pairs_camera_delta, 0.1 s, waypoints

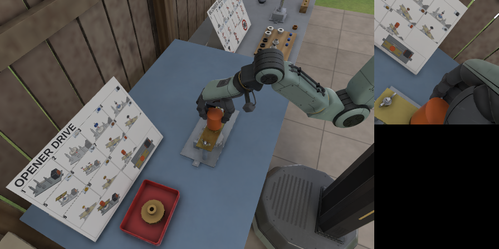R 92 -28 800, 5 61 79, -90 -32 30, 42, tips 19 25 148, 31 86 150, 7 86 149, -13 51 68. Camera 778, -4 -61 -79

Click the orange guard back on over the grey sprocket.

position x=+0 y=+2 z=+2 rotation rx=+0.1 ry=+0.0 rz=+0.1 grip=-15 thumb thumb_x=+5 thumb_y=+48 thumb_z=-18 index index_x=-3 index_y=-25 index_z=-7 middle middle_x=+0 middle_y=-23 middle_z=-9 ring ring_x=+0 ring_y=+0 ring_z=+0
